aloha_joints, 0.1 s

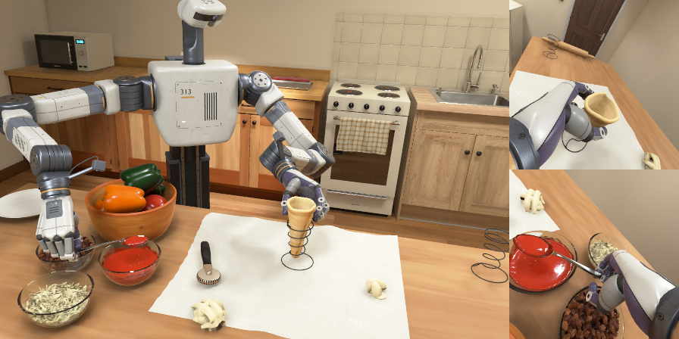R joints 84 69 -90 91 -104 53 -140, 606 -398 66, -7 18 -98, 98 -16 -10, 2, tips 18 34 106, 18 60 108, 6 43 74, -10 40 66, -22 39 60. L joints 44 28 -49 105 -7 -72 133, 687 116 136, 75 -51 -43, -57 -83 0, 58, tips 15 -10 124, 23 -84 126, 6 -83 125, -10 -41 62, -21 -39 57. Torso joints 715. Base. Camera 1497 -317 609, -87 33 -37, 34 94 3
[0.761, 0.493, -0.855, 1.840, -0.115, -1.254, 2.323, 0.61, 0.015, -0.010, 0.124, 0.023, -0.084, 0.126, 0.006, -0.083, 0.125, -0.010, -0.041, 0.062, -0.021, -0.039, 0.057, 1.458, 1.196, -1.572, 1.587, -1.818, 0.927, -2.451, 0.02, 0.018, 0.034, 0.106, 0.018, 0.060, 0.108, 0.006, 0.043, 0.074, -0.010, 0.040, 0.066, -0.022, 0.039, 0.060, 0.715, 0.000, 0.000, 0.000]

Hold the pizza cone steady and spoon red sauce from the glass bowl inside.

[0.761, 0.493, -0.855, 1.841, -0.115, -1.255, 2.323, 0.45, 0.016, -0.014, 0.124, 0.024, -0.080, 0.125, 0.006, -0.082, 0.125, -0.010, -0.041, 0.061, -0.021, -0.039, 0.056, 1.458, 1.196, -1.572, 1.588, -1.817, 0.927, -2.451, 0.02, 0.018, 0.034, 0.107, 0.019, 0.058, 0.106, 0.007, 0.044, 0.075, -0.010, 0.040, 0.066, -0.021, 0.039, 0.060, 0.715, 0.000, 0.000, 0.000]
